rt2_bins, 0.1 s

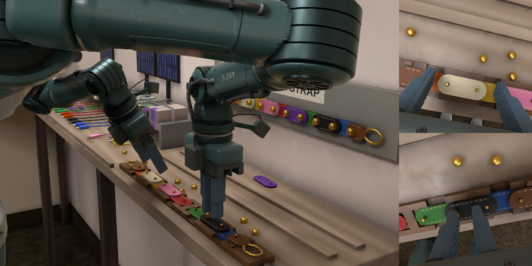R 357 -125 32, 0 1 -100, 1 -100 -1, 18. L 359 127 43, 46 0 -89, 0 -100 0, 76. Base. Camera -30 -771 359, 47 84 -25, 87 -49 0

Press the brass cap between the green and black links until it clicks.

0 128 127 123 128 128 128 213 128 128 128 128 128 128 80 128 128 128
